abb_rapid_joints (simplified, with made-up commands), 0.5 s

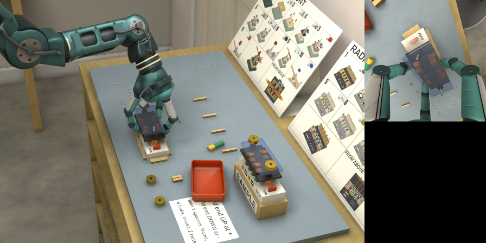R joints 8 29 57 -39 -79 -97, 537 -135 906, 0 1 -100, -7 100 1, 62, tips 0 -36 151, 39 22 152, -32 19 152. Torso joints 835. Base. Camera -174 -954 1737, 56 57 -61, 72 -69 2
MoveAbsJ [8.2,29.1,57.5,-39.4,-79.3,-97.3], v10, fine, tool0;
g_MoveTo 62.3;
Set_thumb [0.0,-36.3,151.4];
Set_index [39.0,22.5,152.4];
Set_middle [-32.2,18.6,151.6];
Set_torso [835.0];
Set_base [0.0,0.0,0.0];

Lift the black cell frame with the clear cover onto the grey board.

MoveAbsJ [8.3,28.2,63.6,-38.9,-83.3,-100.7], v50, fine, tool0;
g_MoveTo 49.1;
Set_thumb [0.0,-35.5,151.4];
Set_index [29.4,17.7,150.7];
Set_middle [-29.5,18.8,150.7];
